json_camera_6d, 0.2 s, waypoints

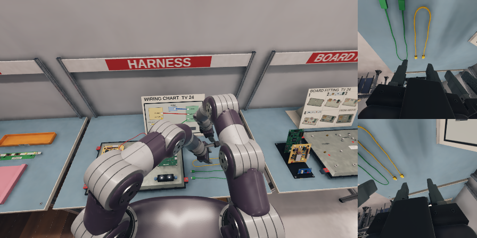R 207 107 908, 43 55 72, 3 -80 60, 51. L 172 215 834, 49 46 73, 4 -86 51, 51. Base. Camera 899, 0 -65 -76
{"right": {"position": [0.207, 0.107, 0.908], "rotation": [-0.905, 0.236, 0.355, 0.025, -0.802, 0.597], "gripper": 0.051}, "left": {"position": [0.172, 0.215, 0.834], "rotation": [-0.868, 0.221, 0.444, 0.044, -0.858, 0.513], "gripper": 0.051}, "base": [0.000, 0.000, 0.000]}

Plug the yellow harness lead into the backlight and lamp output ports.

{"right": {"position": [0.243, 0.106, 0.921], "rotation": [-0.823, 0.394, 0.408, -0.062, -0.778, 0.626], "gripper": 0.051}, "left": {"position": [0.232, 0.219, 0.844], "rotation": [-0.742, 0.450, 0.496, -0.068, -0.787, 0.613], "gripper": 0.051}, "base": [0.000, 0.000, 0.000]}
